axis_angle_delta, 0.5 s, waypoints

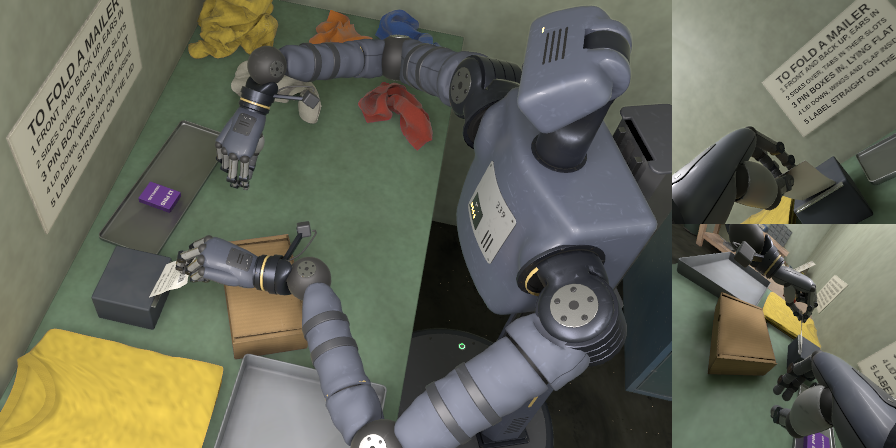R 483 -291 130, 7 12 -99, 53 84 14, 12, tips 15 34 124, 24 60 125, 7 60 125, -10 40 66, -21 39 59. L 597 -81 156, 66 -26 -71, -66 26 -71, 0, tips 15 -43 122, 28 -51 124, 2 -53 124, -10 -42 57, -22 -41 52. Base. Camera 548 645 1246, -16 -58 -80, -98 17 7

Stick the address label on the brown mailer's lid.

right position: -0.1 0.0 0.1; rotation: -0.65 -0.75 -0.09 0.1; gripper: 1.1; thumb: 0.0 0.0 0.0; index: 0.0 0.0 0.0; middle: 0.0 0.0 0.0; ring: 0.0 0.0 0.0; little: 0.1 0.0 0.0
left position: -1.8 0.8 3.3; rotation: 0.37 -0.72 0.59 0.1; thumb: 0.4 -2.6 -1.4; index: -0.8 1.4 -0.7; middle: 0.3 1.5 -0.9; ring: -0.1 -0.1 -0.1; little: 0.0 -0.1 -0.1
base: 0.0 0.0 0.0
